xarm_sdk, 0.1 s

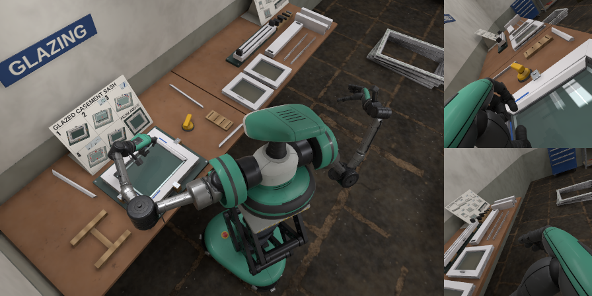R 253 -528 303, 78 35 -52, 41 -91 0, 96, tips 15 -12 123, 21 106 124, 4 106 125, -13 107 122, -28 104 102. L 455 397 97, 13 -24 -96, -46 85 -27, 12, tips 18 -27 107, 18 -66 108, 6 -43 74, -10 -40 66, -22 -39 60. Base. Camera -334 460 1263, 47 -27 -84, -43 -90 5
right.set_servo_cartesian([252.5, -528.0, 302.6, 179.8, -58.7, 24.6])
right.set_gripper_position(850)
right.move_thumb(14.9, -12.0, 123.1)
right.move_index(21.1, 105.6, 124.2)
right.move_middle(3.9, 106.3, 125.3)
right.move_ring(-12.6, 106.7, 121.6)
right.move_little(-28.1, 104.4, 102.2)
left.set_servo_cartesian([454.7, 397.1, 97.4, -164.2, 0.2, -151.5])
left.set_gripper_position(110)
left.move_thumb(17.6, -27.4, 106.9)
left.move_index(17.7, -66.4, 107.9)
left.move_middle(6.3, -43.2, 73.9)
left.move_ring(-10.0, -40.2, 66.0)
left.move_little(-21.6, -38.7, 59.9)
base.move(0.0, 0.0, 0.0)

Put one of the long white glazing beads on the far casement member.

right.set_servo_cartesian([252.8, -527.0, 303.0, 179.6, -58.6, 24.7])
left.set_servo_cartesian([454.9, 397.9, 96.7, -164.2, 0.1, -151.5])
left.set_gripper_position(109)
left.move_thumb(17.4, -26.8, 107.3)
left.move_index(17.7, -66.2, 107.2)
left.move_middle(6.3, -43.2, 74.0)
left.move_ring(-10.1, -40.3, 65.5)
left.move_little(-21.4, -38.6, 59.9)
base.move(-2.0, 48.6, 0.0)
